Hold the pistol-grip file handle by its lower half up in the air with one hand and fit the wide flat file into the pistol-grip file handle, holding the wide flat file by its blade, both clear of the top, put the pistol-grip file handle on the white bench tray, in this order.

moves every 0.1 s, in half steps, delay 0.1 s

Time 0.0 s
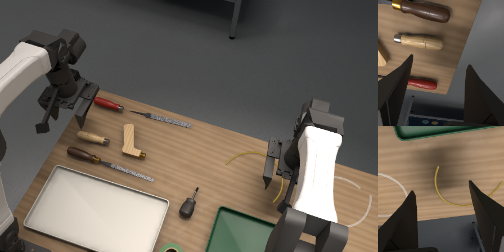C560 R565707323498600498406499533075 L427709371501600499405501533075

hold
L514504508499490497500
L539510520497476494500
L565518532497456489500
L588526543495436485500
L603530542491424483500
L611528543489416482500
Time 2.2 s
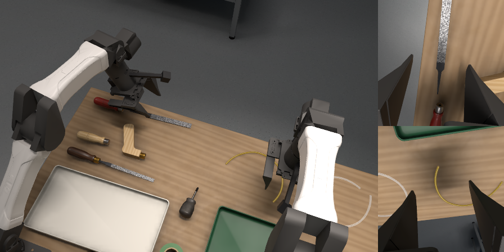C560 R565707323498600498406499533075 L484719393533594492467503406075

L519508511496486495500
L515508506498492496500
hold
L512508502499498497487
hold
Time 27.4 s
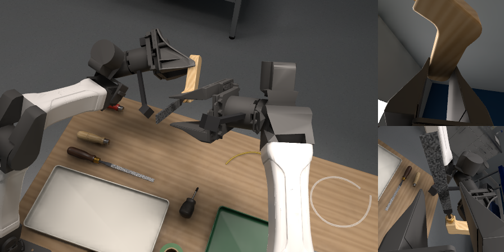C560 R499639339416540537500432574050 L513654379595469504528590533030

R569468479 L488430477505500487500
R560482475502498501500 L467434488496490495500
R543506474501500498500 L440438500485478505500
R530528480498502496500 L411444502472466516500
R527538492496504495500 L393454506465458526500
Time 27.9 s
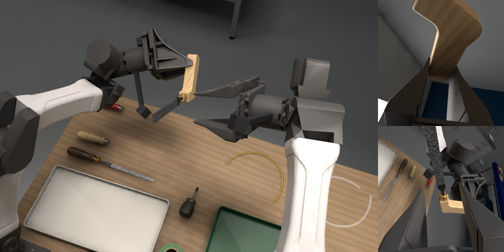C560 R510635338417539540501430571050 L511652378595470506527591532030

R532536495498508496500 L387480512460452535500
R538528498501510494500 L393514510455450543500
R540526502504512493500 L405560506452452553500
R542528508505512491500 L412602501448454560500
R546540517500512491500 L411634495446456566500
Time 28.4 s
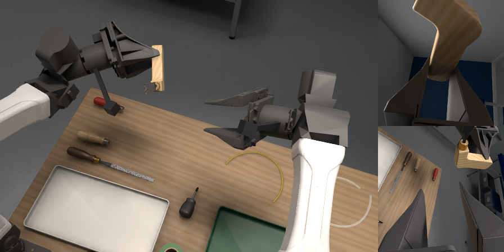C560 R515643338419542541504434575050 L492644376594487531506598520030

R550550526498514492500 L406652488449458570500
R552552530495514493500 L399660475451460574500
R553550532495514493500 L395660459456464574500
R553546532496514491500 L394660440461470577500
R553544532496514491500 L394660424463474578500
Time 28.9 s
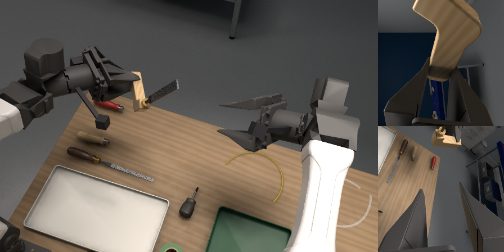C560 R523649341423545546509436576050 L477667373580534550466594489030

R555536533496516491500 L390656414465480581500
R556526534498516492500 L386650410467482582500
R560524536498518492500 L379644401467488582500
R563522536498518492500 L371636395469490583500
R561522535499518490500 L363626390469494583500
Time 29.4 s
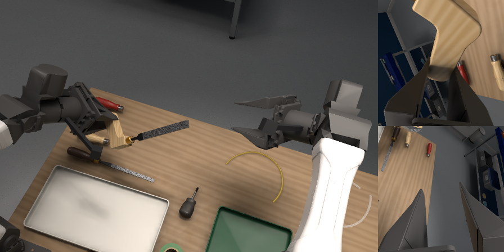C560 R532653346429548551513437576050 L459693360549573546432566467030

R561522535498516492500 L359614383470498584500
R557524533496516491500 L356598381470504584500
R557526533495516493500 L355582383471506583500
R550524529495516493500 L370562396475508573500
R543520525 L392544415478508559500
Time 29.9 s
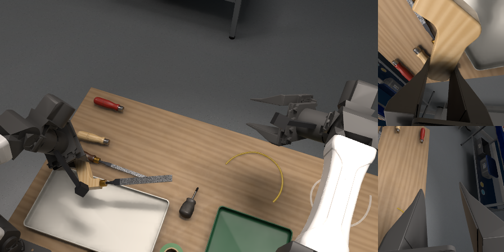C560 R540656350435551556517438576050 L437713341508595531411521459030

R532514521498510495500 L424524443486506540500
L453510466
hold
L490498490
hold
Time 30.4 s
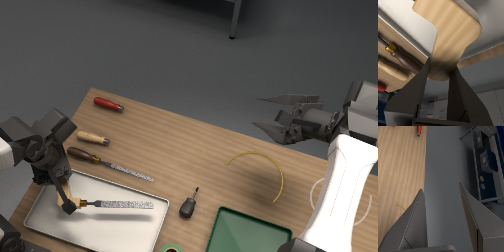C560 R543658351437552558519438576050 L426717332488597523409498460030

hold
L500528500501498498500
L501554510501492498500
L502572513504490498500
R515508511 L505572516
L510564519507490495500
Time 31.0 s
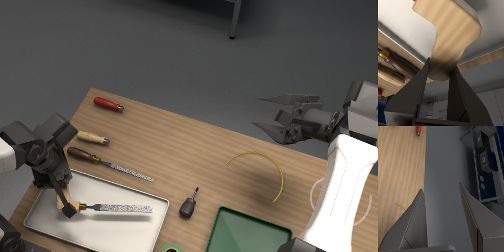C560 R543658351438552558519438576050 L425722331486597521409496459030

L512554519
L512548519
L511542513
L509530512
hold
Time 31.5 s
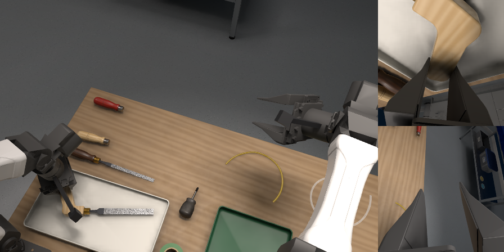C560 R543658351438552558519438576050 L425732332485596522410496457030

hold
L505520507505496496512
L505516507505496496522
hold
hold
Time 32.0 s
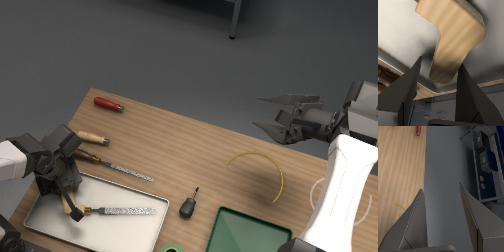C560 R544658351438552558519438576050 L426733333487596524410499456052

hold
L500504504
L501478507503496499500
L500444509504496498500
L502402504505498498500
L506366497
L502350488
L491362472
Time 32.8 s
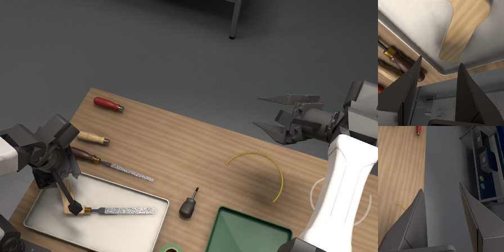C560 R544658351438552558519438576050 L428720335490595528410504457052

L481404464
L474446465490498510500
hold
hold
L490492490
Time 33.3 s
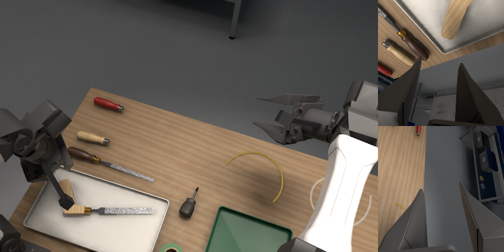C560 R544658351438552558519438576050 L427706332489596526410502457052

hold
hold
hold
hold
hold
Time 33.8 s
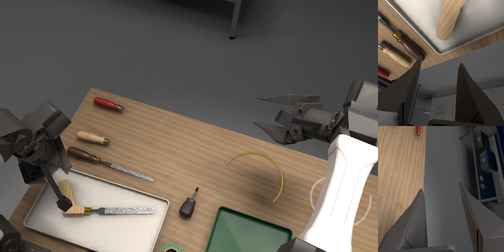C560 R544658351438552558519438576050 L426706331488596525410500457052

hold
hold
hold
hold
hold
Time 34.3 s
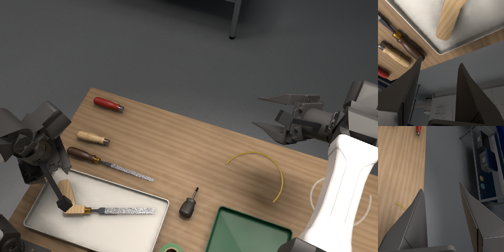C560 R544658351438552558519438576050 L426706331488596525410500457052

done
